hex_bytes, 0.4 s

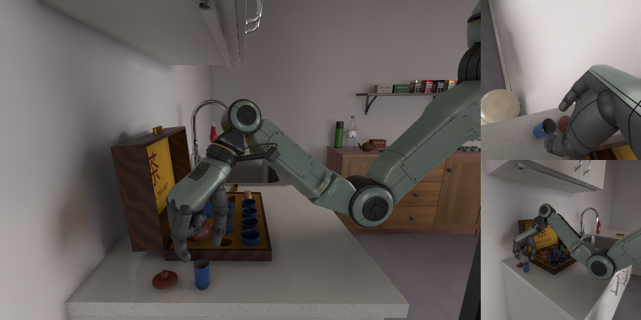R -75 267 420, 0 100 0, -72 0 -69, 29, tips 19 22 149, 19 90 150, 7 52 90, -13 49 80. Base. Camera 354, 0 23 97, 100 0 0

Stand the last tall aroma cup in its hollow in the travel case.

80B8118E7800800800BD5800800800800800800800800800800800800800800800
